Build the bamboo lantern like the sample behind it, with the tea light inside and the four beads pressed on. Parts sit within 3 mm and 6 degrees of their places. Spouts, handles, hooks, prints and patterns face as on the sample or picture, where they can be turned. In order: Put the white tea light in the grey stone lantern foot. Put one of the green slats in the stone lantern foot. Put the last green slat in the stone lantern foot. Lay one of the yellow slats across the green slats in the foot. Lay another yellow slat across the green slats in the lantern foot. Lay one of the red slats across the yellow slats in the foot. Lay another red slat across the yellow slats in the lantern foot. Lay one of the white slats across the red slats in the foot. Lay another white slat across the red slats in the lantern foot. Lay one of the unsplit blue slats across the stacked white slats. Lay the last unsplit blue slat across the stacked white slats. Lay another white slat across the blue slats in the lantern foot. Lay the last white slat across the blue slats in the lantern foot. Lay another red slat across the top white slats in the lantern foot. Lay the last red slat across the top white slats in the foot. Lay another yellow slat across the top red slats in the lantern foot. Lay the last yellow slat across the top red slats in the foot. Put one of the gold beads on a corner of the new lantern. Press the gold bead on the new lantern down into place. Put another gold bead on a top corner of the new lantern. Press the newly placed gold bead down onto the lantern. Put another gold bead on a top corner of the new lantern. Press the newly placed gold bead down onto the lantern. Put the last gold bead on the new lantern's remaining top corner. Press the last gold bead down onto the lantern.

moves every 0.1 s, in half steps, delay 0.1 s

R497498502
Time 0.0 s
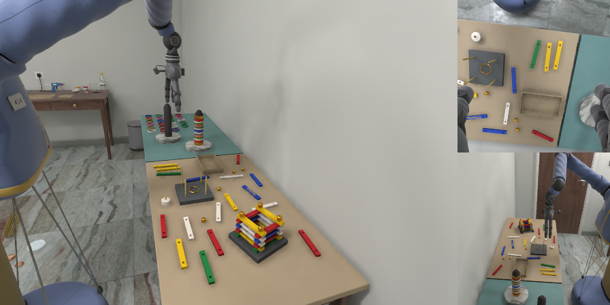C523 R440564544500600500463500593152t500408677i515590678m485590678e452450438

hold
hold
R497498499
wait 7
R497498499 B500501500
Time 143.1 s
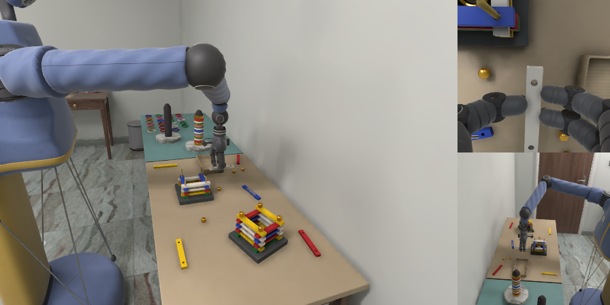C523 R490636529501600501472500596013t500481658i515517660m485517660e481510428

R403436454499496503500e490466452
R399454451498496504500e492476451
R395478449498496504500e493492457
R406496454498496501500e496502464
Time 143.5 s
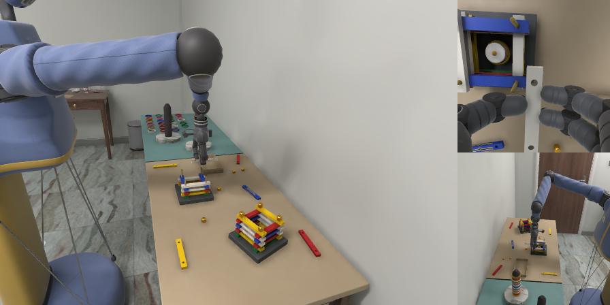C523 R472627520501600500469500595013t500481658i515517660m485517660e480504420

R429508468498496501500
R456508481
R481504493
R493500500
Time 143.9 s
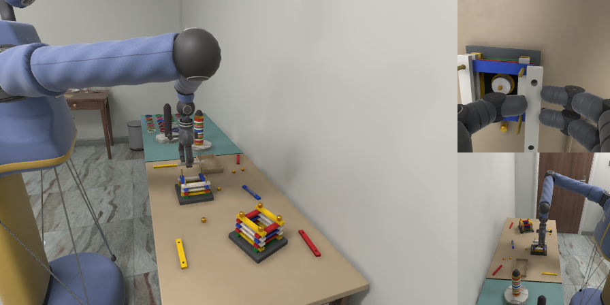C523 R459628513501600500467500595013t500481658i515517660m485517660e479505415

hold
hold
hold
R504500488500502500500
R509502477500504500500
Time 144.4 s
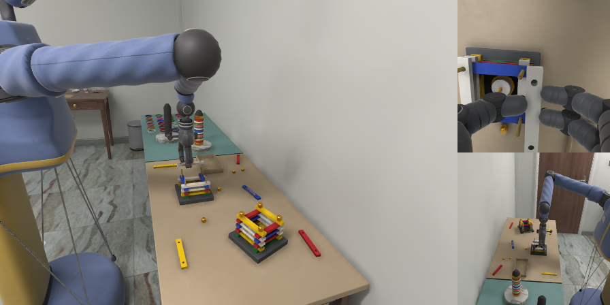C523 R459628513500600500467500595013t500481658i515517660m485517660e479505415

R506502477500504500500
R503502486
R501504494
R498504501
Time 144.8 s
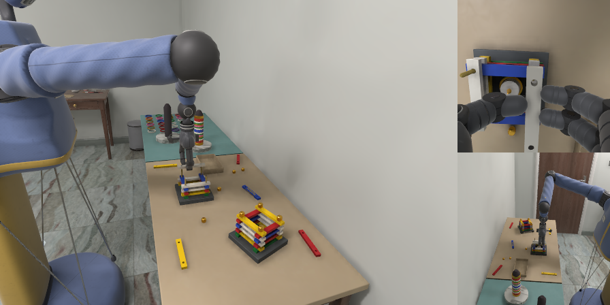C523 R461629509500600500470500595013t500481658i515517660m485517660e478506410

R497506502
R498510501
R498514501
R497520499e502514496
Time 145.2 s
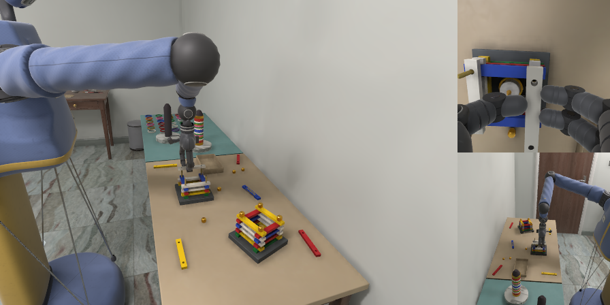C523 R461631509500600500470500595013t500481658i515517660m485517660e478507410

R497530499e503518501
R498536501e504524502
R497528502
R498516501
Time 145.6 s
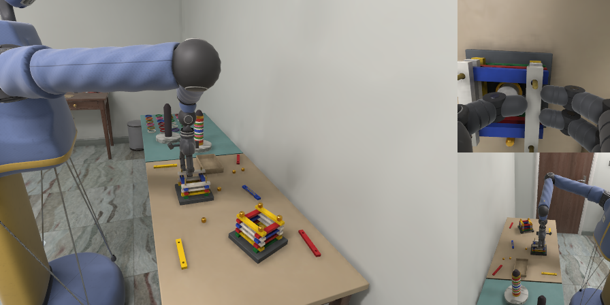C523 R461638509500600499469500595013t500481658i515517660m485517660e479511412

hold
hold
hold
R497498502t500502499i500498499m500498499
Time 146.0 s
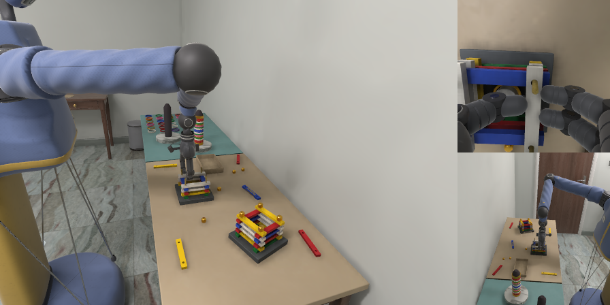C523 R461640509500600500470500595013t500481658i515517660m485517660e479512412

Rt500501500i500499500m500499500
Rt500498500i500502500m500502500
Rt500497500i500503500m500503500
Rt500497500i500504500m500504500
